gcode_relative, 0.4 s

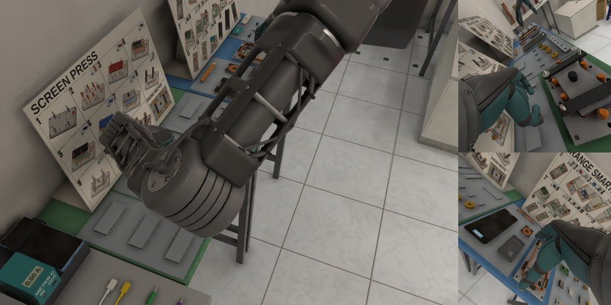R 158 -339 91, 0 0 -100, 100 0 0, 96, tips 15 -12 123, 21 106 124, 4 106 125, -13 107 122. L 370 150 35, 0 -2 -100, 11 99 -2, 15, tips 17 -25 106, 17 -68 108, 6 -43 74, -10 -40 66. Base. Camera 83 781 801, 13 -67 -73, -98 -21 2

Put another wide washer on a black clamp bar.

T2 G91 G1 X11.0 Y8.3 Z-5.8 A-0.6 B-0.1 C-3.1 S15.3
